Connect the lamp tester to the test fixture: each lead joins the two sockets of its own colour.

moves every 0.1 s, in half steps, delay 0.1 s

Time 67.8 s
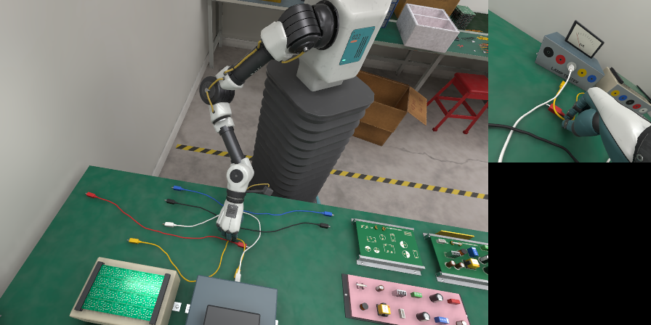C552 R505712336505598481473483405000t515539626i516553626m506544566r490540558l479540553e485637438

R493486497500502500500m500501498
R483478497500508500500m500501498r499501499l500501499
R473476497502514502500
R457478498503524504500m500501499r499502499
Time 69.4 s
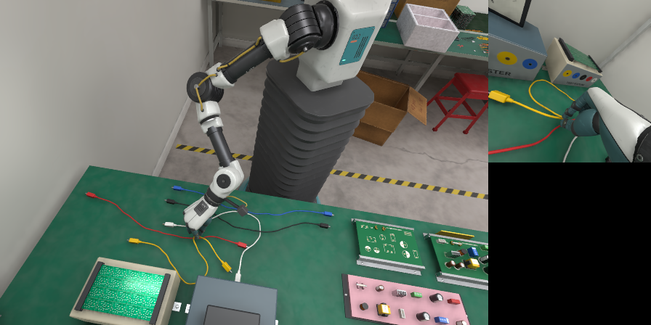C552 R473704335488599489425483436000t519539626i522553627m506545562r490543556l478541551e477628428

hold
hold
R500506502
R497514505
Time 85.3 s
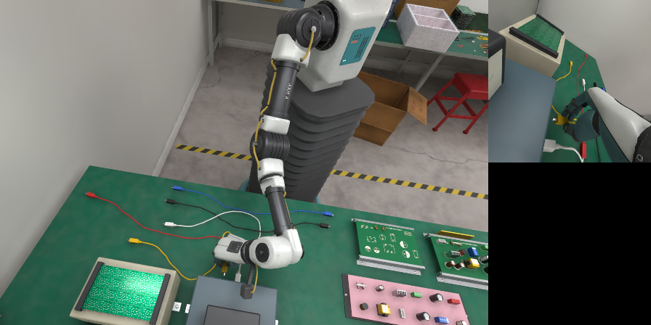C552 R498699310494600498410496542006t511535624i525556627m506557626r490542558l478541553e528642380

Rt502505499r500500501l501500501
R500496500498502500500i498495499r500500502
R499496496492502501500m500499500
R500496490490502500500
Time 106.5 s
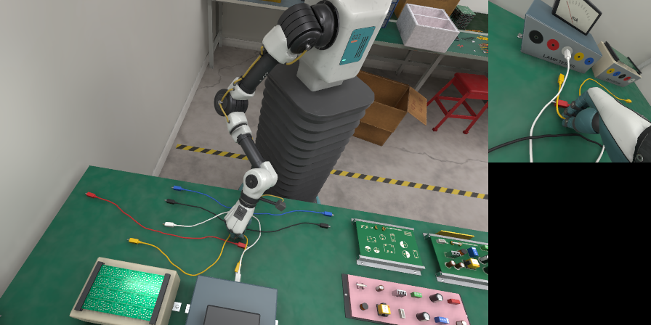C552 R510713339505600498441502419000t516542626i524550626m507549626r490540563l479539557e498647435

Rl501500498
Rr500500497l500500498
Rr500500497l500500498
Rl500500498
Rr500501497l500501498
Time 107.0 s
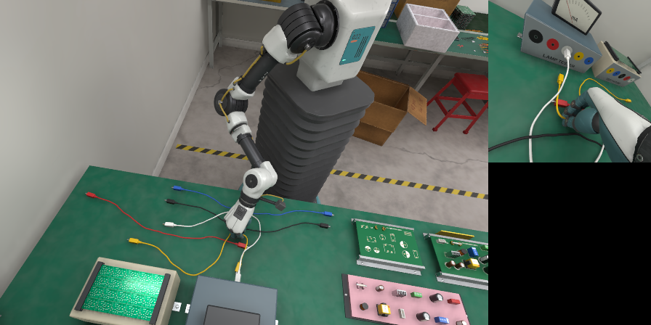C552 R510713339505600498441502419000t516542626i524550626m508550626r490540559l479539554e498647435

R502498500l500501498
R500494500500500500500
R496486499r500501499l500501499
R492478500498500502500l500501499
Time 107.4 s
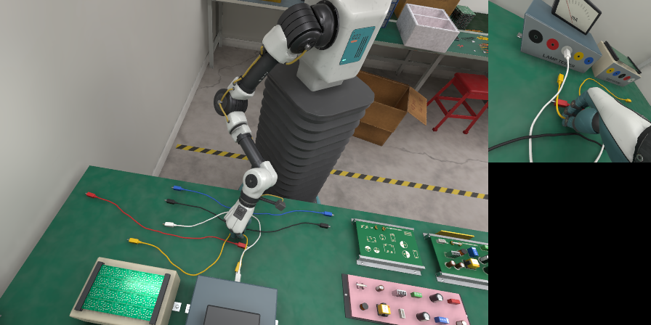C552 R510713339505600499441502419000t516542626i524550626m508550626r490541557l478540552e497646435

R484474501496502503500r500501499
R472478503497506505500r500501499
R462480503497508505500
R456486504497510505500r499501499
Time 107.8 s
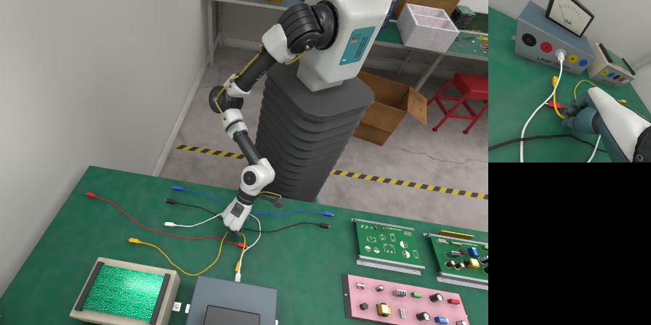C552 R507709339503600497440500420000t516542626i524550626m508550626r490542556l478541551e492643435

R452488505499510504500
R450488505499510506500
R450488503499510506500r500501500
R450492505497510507500
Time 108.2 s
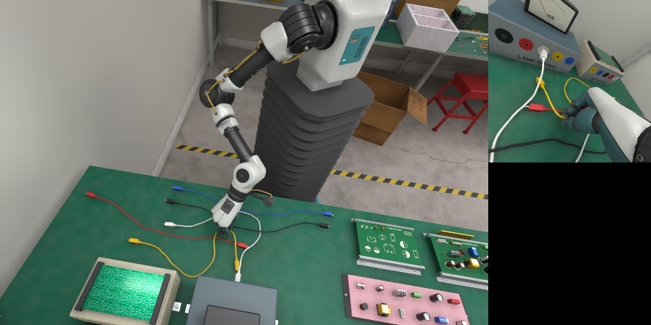C552 R496707341500600495434496425000t516542626i524550626m508550626r489543556l478541551e483635434

R448496506499510504500
R448498506499510504500
R450498503499508504500
R450498503499508504500
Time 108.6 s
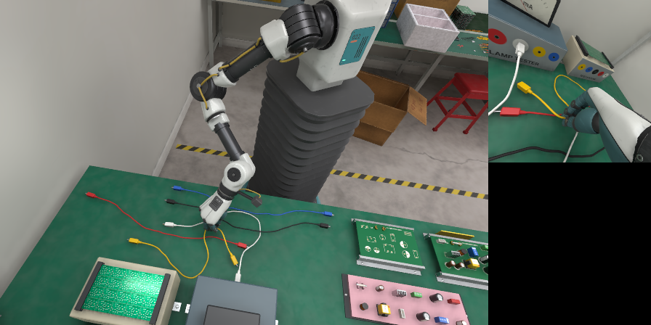C552 R486706342497600494429494429000t516542626i524550626m508550626r490543556l478542551e476628432

R450498503499508504500
R450498505499508504500
R454498505499508504500
R464498505498506502500
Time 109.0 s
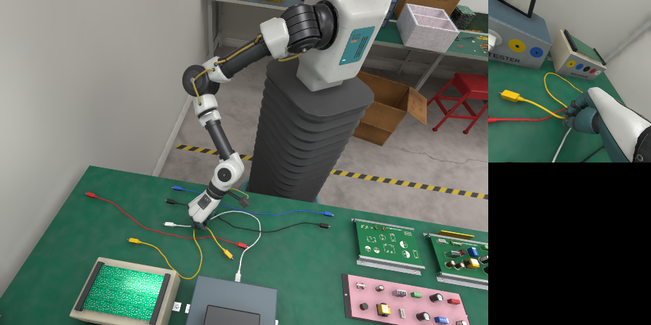C552 R475707343494600494426491433000t516542626i524550626m508550626r490543556l478542551e472621430

R480498502498504502500
hold
R500496500
R502496500i497489496
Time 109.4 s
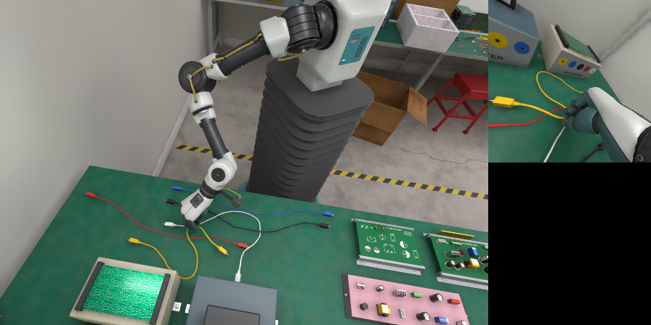C552 R471707344492599493425490435000t516542626i524550626m508550626r490543556l478542551e471620430

hold
hold
Ri496489495
Rt501524491m497489494
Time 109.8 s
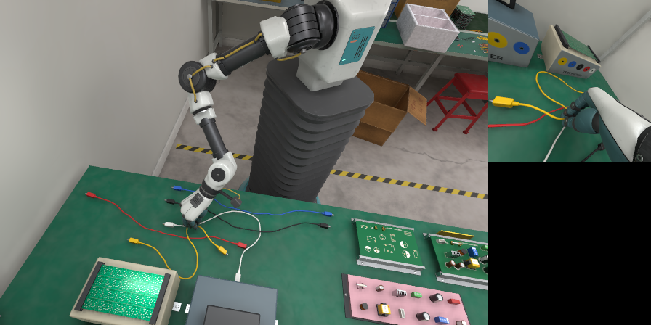C552 R471707344492599493425490435000t517542626i525550626m508550626r490543556l478542551e471620429

R501500496
R500506492m497488494
R502512487
R501518484
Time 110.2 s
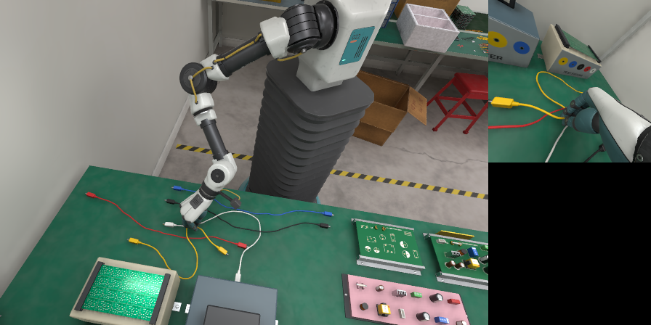C552 R471708343492599493425490435000t516543625i526550626m505548626r490543556l478542551e473622430

R501518484
R499516486
R500510492500500500500
hold
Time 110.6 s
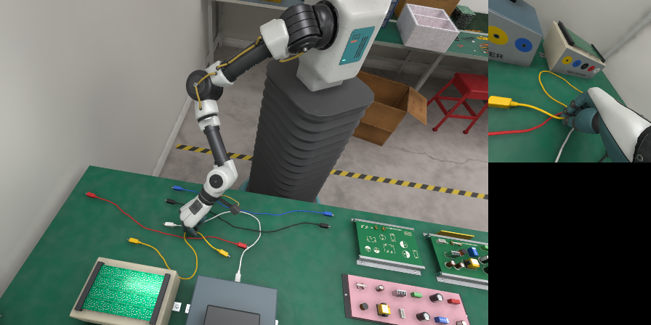C552 R470712340492599493425490435000t516544625i526550626m505548626r490543556l478542551e477628430

hold
hold
Rt500521492i495489496
Rt500511496i497496499m501499498r500499502l500500501
Rt499493499i499508500m502512499r500498506l501499503
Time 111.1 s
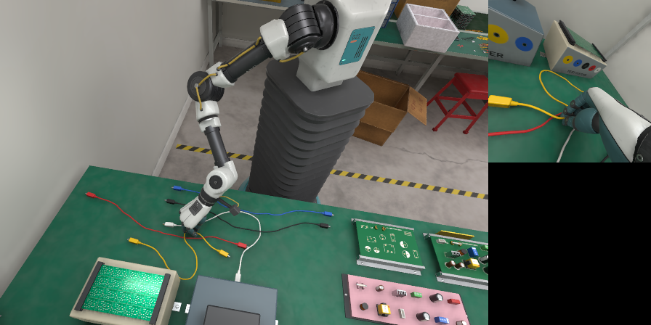C552 R470712340493599493425490435000t516544625i526550626m505548626r490543556l478542551e477628430

Rt499482499i499515500m502520500r500499506l501498507
Rt499478499i500518500m501521501r500499504l501499504
Ri499515499r500500502
Rt500494500i499506499m500504500r500500502l500500502
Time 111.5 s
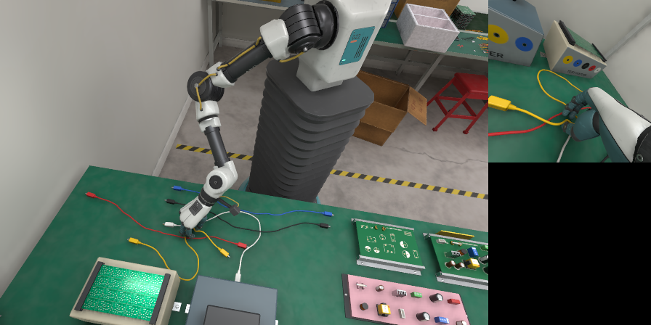C552 R470712340493599493425490435023t515528624i524566626m506567625r490541562l479540557e477628430

Rr500500502
Ri500499500r500500502
Rr500500502l500500501
R502496498r500499501
R504490497r500499501
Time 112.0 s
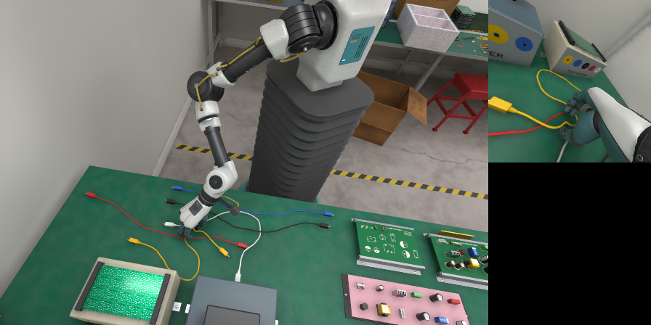C552 R470712340493599493425490435029t515525624i524568625m506568625r490541565l478540559e477628430

R504482497r500499501l501499501
R509472496500494498500
R519466490499488496500
R533462482499476492500
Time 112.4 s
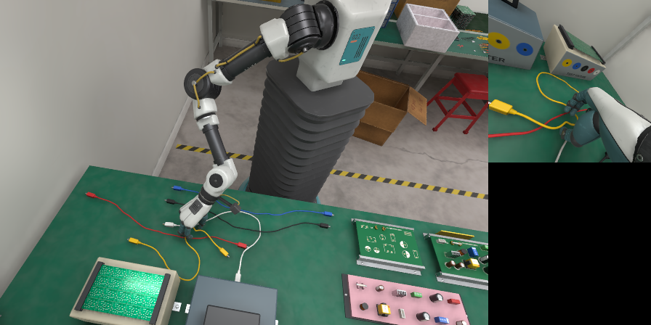C552 R472708339494600493427491433029t515525624i524568625m506568625r490540566l479539560e473623428

R546460475500468488500
R546466475500468488500
R539474480500474490500
R522486490
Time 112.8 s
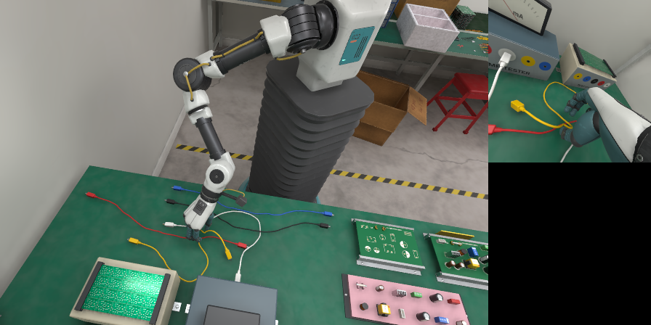C552 R480702334503600492441495420029t515525624i524568625m506568625r490540566l479539560e467612423

R509492496500494498500
hold
hold
hold
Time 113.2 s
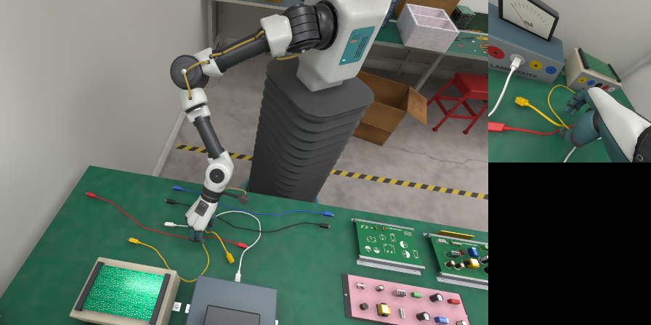C552 R481701334504600491443495418029t515525624i524568625m506568625r490540566l479539560e467611422

R503502504500502500500
R502506510502504500500
R501514518504508501500
R503518526504508501500
